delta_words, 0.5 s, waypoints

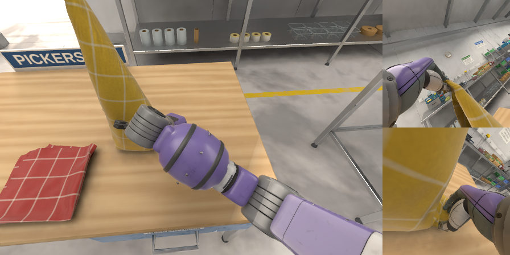R -63 480 327, -1 100 0, 39 1 92, 33, tips 15 18 125, 21 67 125, 4 66 125, -13 67 121. L -219 89 374, 43 54 72, -28 84 -47, 0, tips 14 -44 125, 22 -51 126, 4 -47 125, -13 -47 122. Base. Head -5 52. Camera 1295, 0 79 62, 100 0 0

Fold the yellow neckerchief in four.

R right 1 down 4 tipaway 0 close 20t500511499i500490500m500490500r500492500 L away 1 tipaway 0 open 1t507457476i496527486m501512493r500500500 B500500500 E499500
